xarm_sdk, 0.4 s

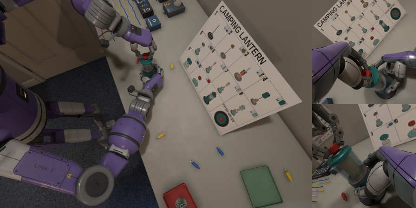R 522 -13 53, -1 93 -38, 100 0 0, 49, tips 15 15 124, 24 79 125, 7 79 125, -10 43 56. L 521 -7 158, -1 1 -100, -94 34 1, 18, tips 19 -31 124, 23 -64 125, 6 -64 125, -10 -40 64. Base. Camera 456 -400 681, 5 32 -94, 92 -37 -8
right.set_servo_cartesian([521.6, -13.2, 53.3, -179.5, -67.9, 89.8])
right.set_gripper_position(436)
right.move_thumb(15.5, 14.8, 124.2)
right.move_index(23.6, 79.0, 125.4)
right.move_middle(6.6, 79.0, 124.8)
right.move_ring(-9.8, 42.7, 55.7)
left.set_servo_cartesian([521.1, -6.5, 157.6, 179.6, 0.2, -110.0])
left.set_gripper_position(159)
left.move_thumb(18.5, -31.1, 123.9)
left.move_index(23.4, -64.5, 124.9)
left.move_middle(6.0, -63.7, 124.6)
left.move_ring(-9.7, -40.0, 63.9)
base.move(0.0, 0.0, 0.0)

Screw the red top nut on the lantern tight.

right.set_servo_cartesian([521.0, -12.8, 51.3, -179.0, -67.8, 89.4])
right.set_gripper_position(300)
right.move_thumb(15.7, 43.8, 117.2)
right.move_index(22.9, 65.0, 123.5)
right.move_middle(6.1, 65.0, 121.1)
right.move_ring(-9.8, 42.7, 55.6)
left.set_servo_cartesian([521.7, -6.7, 158.3, 179.7, 0.1, -154.4])
left.set_gripper_position(9)
left.move_thumb(14.1, -52.5, 116.6)
left.move_index(22.4, -53.5, 120.9)
left.move_middle(6.0, -53.7, 120.6)
left.move_ring(-9.8, -40.0, 60.9)
base.move(0.0, -0.2, 0.0)
